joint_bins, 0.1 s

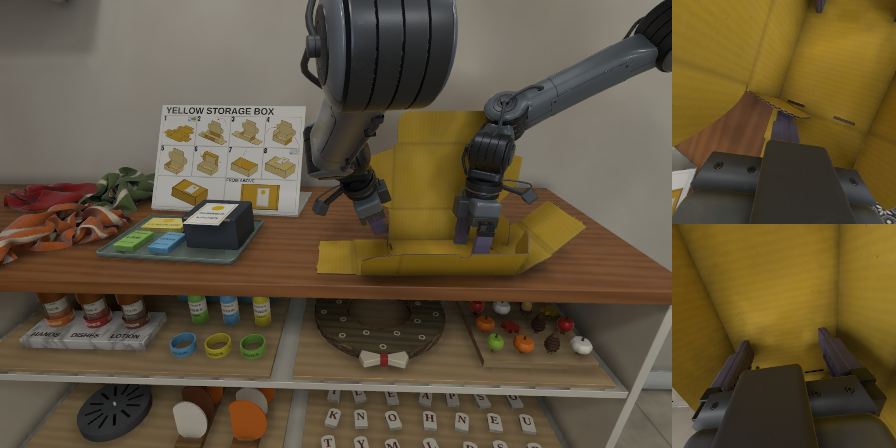R joints 39 18 -104 87 -50 -44 55, 228 -30 15, 0 6 -100, 100 3 0, 94. L joints -37 -9 10 105 -33 -42 -70, 258 156 52, 41 -34 -85, -91 -18 -36, 0. Torso joints 697. Base. Camera -456 219 383, 91 4 -41, 4 -100 -1

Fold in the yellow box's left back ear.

128 128 128 128 128 128 128 255 129 132 108 126 159 127 116 1 128 128 128 128
